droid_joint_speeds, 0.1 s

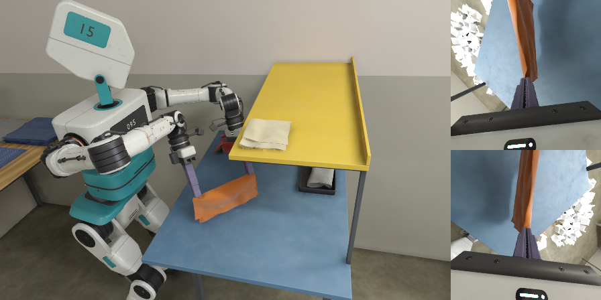R joints 111 16 -100 113 89 -95 43, 420 -76 153, 33 -25 -91, 71 -56 42, 2. L joints 85 36 -73 98 78 -81 -67, 553 97 152, 33 -26 -91, -71 56 -42, 2. Torso joints 289. Base. Camera 887 -815 841, -36 77 -52, 92 37 -9

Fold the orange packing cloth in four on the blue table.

[-0.03, -0.12, -0.04, -0.04, -0.01, -0.04, 0.05, 1.00, -0.04, 0.01, -0.01, 0.01, -0.03, 0.04, 0.00, 1.00, 0.000, 0.000, 0.000, 0.00]
